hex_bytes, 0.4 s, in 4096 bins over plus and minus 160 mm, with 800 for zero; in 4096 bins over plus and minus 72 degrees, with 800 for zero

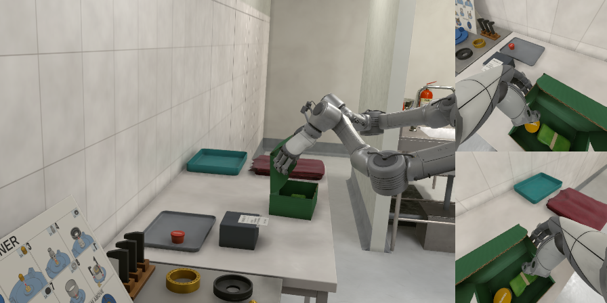R 279 430 1818, -37 84 -40, -32 29 90, 50, tips 13 20 134, 24 90 133, 7 81 135, -11 80 131. L 229 432 1652, -8 84 54, 77 -29 57, 47, tips 14 -20 133, 24 -87 133, 7 -80 135, -11 -79 131. Base. Camera 626, 1 23 97, 100 -4 0

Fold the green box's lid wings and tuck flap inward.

7998D679484079C66094A8008008008067CE8107FF7FA7FC80080080079A7227957C379B99A9358017F980C8108588218008008008007F37FF800800800
